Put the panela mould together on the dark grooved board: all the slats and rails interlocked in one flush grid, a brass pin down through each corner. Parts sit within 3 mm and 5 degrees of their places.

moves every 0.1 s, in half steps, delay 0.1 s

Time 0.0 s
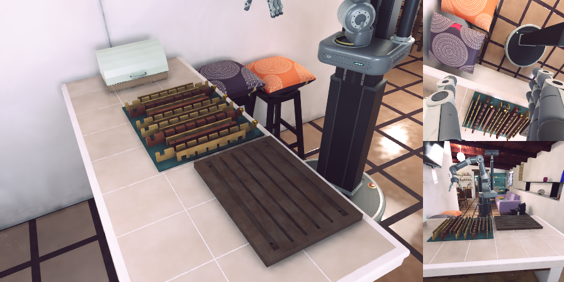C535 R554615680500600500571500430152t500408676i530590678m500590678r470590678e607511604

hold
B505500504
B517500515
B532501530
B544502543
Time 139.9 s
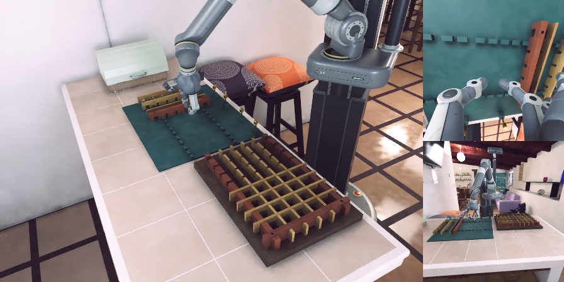C535 R463675561492598517457481588023t500475676i530624657m500521678r470622660e542541551

R459500599
R460506595500500500500
R464512585
R475526560
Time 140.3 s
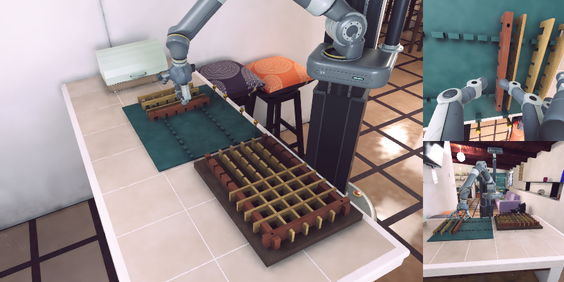C535 R456676580492598517457481588023t500475676i530624657m500521678r470622660e538545560

R488536530e482528524
R494528509e490518513
R497512503e496506501
hold
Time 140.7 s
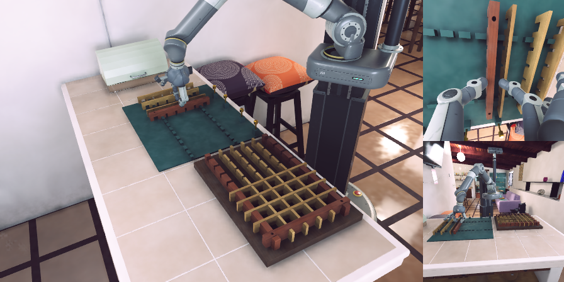C535 R452682586492598517456481588023t500475676i530624657m500522678r470622660e534551566

hold
R501500499
hold
hold
R499518499
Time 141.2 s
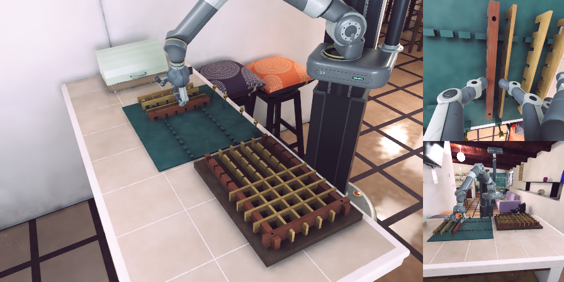C535 R453682586492598517457481588023t500475676i530624657m500522678r470622660e534551565

R497534497499500501500
R497532497
R499518499
hold
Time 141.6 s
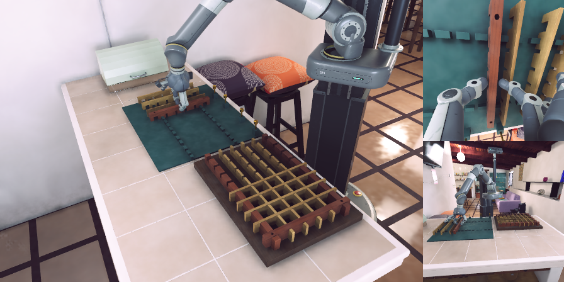C535 R452688586492598517457481588023t500475676i530624657m500521678r470622660e532554565

hold
hold
Rt500504500m500495500r500503497
Rt500505500m500494500
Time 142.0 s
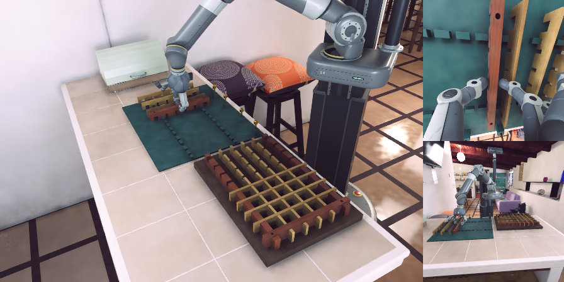C535 R452688586491598517457481588021t500476676i530624657m500521678r470622660e532555565

Rt500505500
Rt500505500m500494500
Rt500504498i500499501m500493497r500503497
Rt500510496i500497503m500482492r500500499
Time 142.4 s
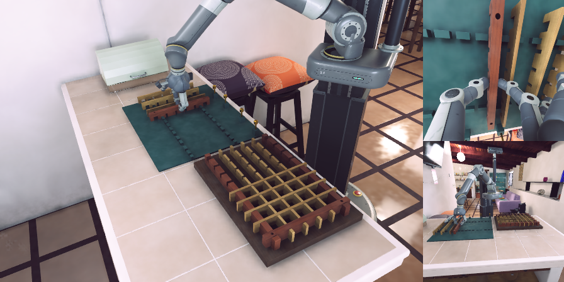C535 R452688586491598517457481588014t500479676i530624657m500517679r470621660e532555565

Rt500517492i500494505m500472486r500496503
Rt500519492i500492506m500472486r500494505
Rt500519492i500492506m500472486r500494504
R500488500i500492506r500496503
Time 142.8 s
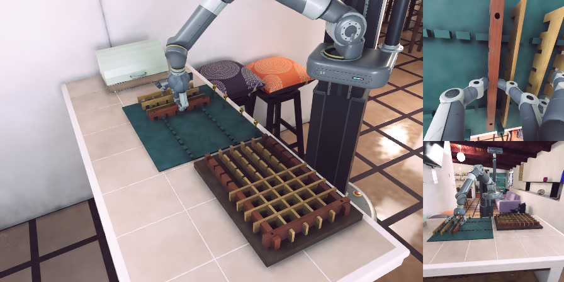C535 R452688586491598517457481588011t500480675i530617663m500515678r470613667e532555565

R500474500i500492505r500496502
R500452500i500492505r500495503
R501434499i500492505r500496502
R508430489i500493504r500494504
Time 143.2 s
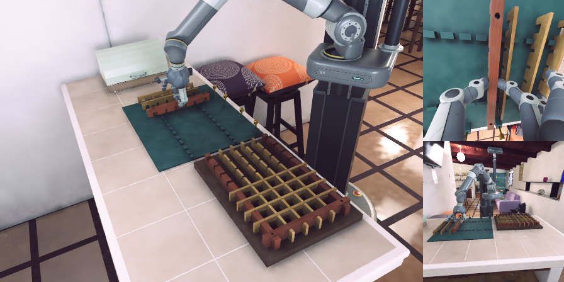C535 R452681586491598517457481588011t500480675i530609668m500515678r470607670e534551565

R519440474i500494504r500494503
R535458450i500494504r500494503
R550476429499500499500i500494503r500497501
R557490416i500493504r500496502
